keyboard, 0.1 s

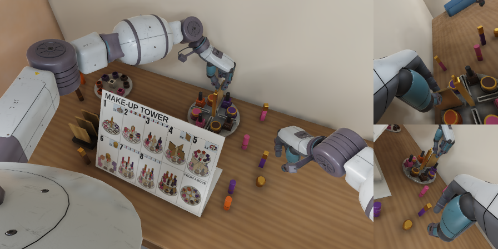R 277 755 426, -1 100 0, -19 0 98, 14, tips 22 34 153, 23 82 155, 9 54 93. L 121 794 774, 9 100 -4, -97 10 22, 0, tips 21 -46 152, 25 -67 155, 9 -55 79. Base. Camera 923, -1 80 60, 100 1 0

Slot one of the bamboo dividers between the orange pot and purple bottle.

R> x1 L> f3
